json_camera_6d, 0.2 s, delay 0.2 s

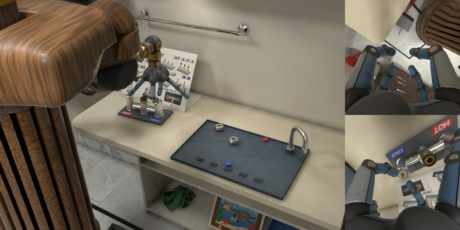R -71 -83 1894, 6 84 54, 21 -54 81, 35, tips 0 -27 163, 144 0 159, 0 28 163, -146 0 157. L -482 -106 1683, 6 84 54, 77 30 -56, 60, tips 0 40 179, 39 0 179, 0 -40 179, -40 0 179. Base. Camera 1067, -6 -84 -54
{"right": {"position": [-0.071, -0.083, 1.894], "rotation": [-0.975, -0.064, 0.213, 0.213, -0.543, 0.813], "gripper": 0.035, "thumb": [0.000, -0.027, 0.163], "index": [0.144, 0.000, 0.159], "middle": [0.000, 0.028, 0.163], "ring": [-0.146, 0.000, 0.157]}, "left": {"position": [-0.482, -0.106, 1.683], "rotation": [0.631, -0.456, 0.627, 0.773, 0.303, -0.557], "gripper": 0.060, "thumb": [0.000, 0.040, 0.179], "index": [0.039, 0.000, 0.179], "middle": [0.000, -0.040, 0.179], "ring": [-0.040, 0.000, 0.179]}, "base": [0.000, 0.000, 0.000]}

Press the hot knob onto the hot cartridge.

{"right": {"position": [-0.072, -0.092, 1.888], "rotation": [-0.975, -0.064, 0.212, 0.213, -0.541, 0.813], "gripper": 0.035, "thumb": [0.000, -0.027, 0.163], "index": [0.146, 0.000, 0.157], "middle": [0.000, 0.027, 0.163], "ring": [-0.146, 0.000, 0.157]}, "left": {"position": [-0.482, -0.106, 1.683], "rotation": [0.631, -0.456, 0.627, 0.773, 0.303, -0.557], "gripper": 0.060, "thumb": [0.000, 0.040, 0.179], "index": [0.040, 0.000, 0.179], "middle": [0.000, -0.040, 0.179], "ring": [-0.040, 0.000, 0.179]}, "base": [0.000, 0.000, 0.000]}
